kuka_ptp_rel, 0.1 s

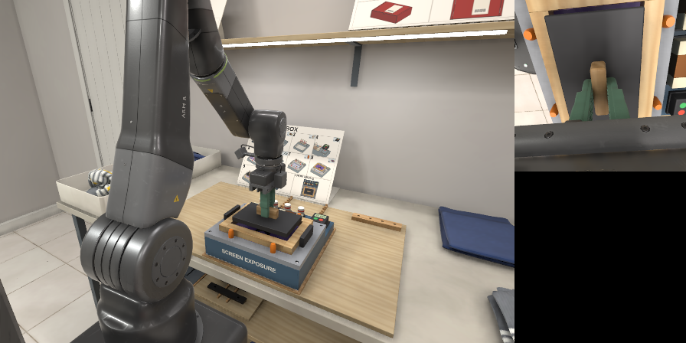R joints -5 23 109 0 47 -85, 421 -32 939, 0 0 -100, 100 -1 0, 16. Torso joints 449. Base. Camera -158 -326 1286, 82 46 -34, 49 -87 0

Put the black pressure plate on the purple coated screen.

PTP_REL {A1 -0.08, A2 0.18, A3 0.01, A4 0.00, A5 -0.19, A6 0.07}
GRIP(9.2)
